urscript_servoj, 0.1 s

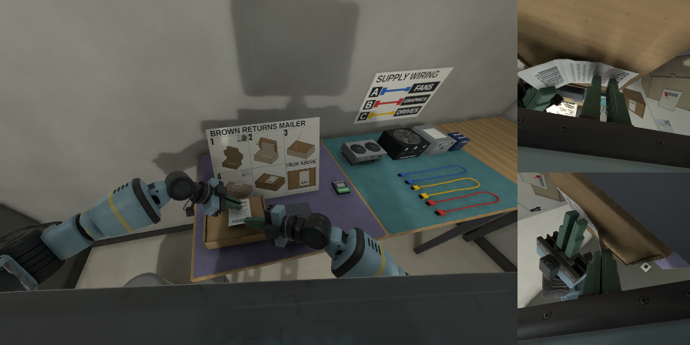R joints 30 30 -49 115 56 -35 93, 386 21 93, 33 87 -37, -56 -13 -81, 0. L joints 63 40 -69 101 83 -49 144, 456 60 81, 10 -71 -70, 99 15 -1, 9. Torso joints 486. Base. Head -2 48. Camera 133 -2 607, 67 -2 -74, -3 -100 0
servoj([0.5220, 0.5285, -0.8508, 2.0025, 0.9726, -0.6062, 1.6193]) # right
rq_move(255) # right
servoj([1.0992, 0.6973, -1.1969, 1.7583, 1.4559, -0.8493, 2.5076]) # left
rq_move(235) # left
set_torso([0.486])
set_base([0.000, 0.000, 0.0000])
set_head([-0.0345, 0.8374])

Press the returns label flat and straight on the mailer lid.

servoj([0.5333, 0.5245, -0.8454, 2.0062, 0.9839, -0.6025, 1.6164]) # right
rq_move(215) # right
servoj([1.1012, 0.6901, -1.2005, 1.7494, 1.4543, -0.8546, 2.5090]) # left
rq_move(233) # left
set_base([0.000, 0.000, -0.0004])
set_head([-0.0356, 0.8374])
